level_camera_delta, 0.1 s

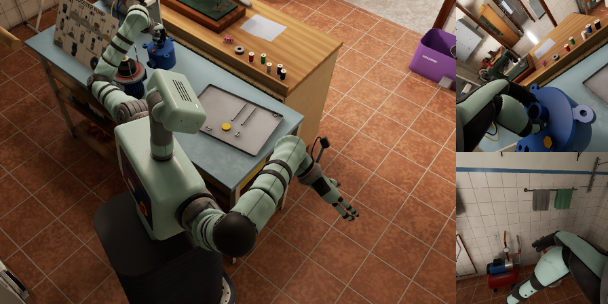R 316 958 599, 68 71 17, 26 -2 -96, 81, tips 13 -10 103, 18 89 104, 3 90 105. L -269 1126 1451, 1 100 -1, -41 0 -91, 24, tips 13 -20 104, 20 -57 105, 5 -58 105. Base. Camera 1438, 1 79 62, 100 -1 0

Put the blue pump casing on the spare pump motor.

R500500499500500500500i500500500 L455469508500501501485t502480494i499510497m500509497
